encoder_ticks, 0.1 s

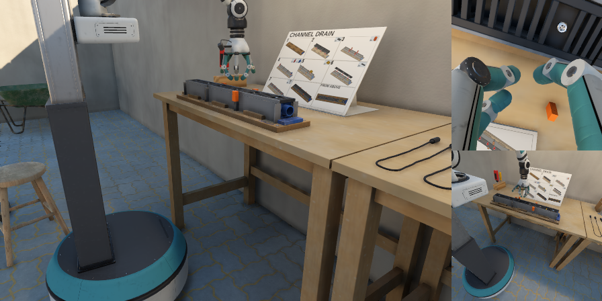R joints 15 38 110 -1 32 -74, 540 -127 971, 0 -1 -100, 50 87 -1, 156, tips 0 -24 147, 23 -7 147, 69 95 129, -68 95 130, -23 -8 147. Torso joints 824. Base. Camera -40 -1243 1100, 40 85 -34, 90 -43 -1
2216,2479,3300,2041,2414,1202,156,0,-24,147,23,-7,147,69,95,129,-68,95,130,-23,-8,147,824,0,0,2048

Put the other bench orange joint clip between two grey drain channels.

2156,2522,3236,2050,2432,1101,156,0,-24,147,23,-7,147,69,95,130,-69,95,129,-23,-8,146,824,0,0,2048
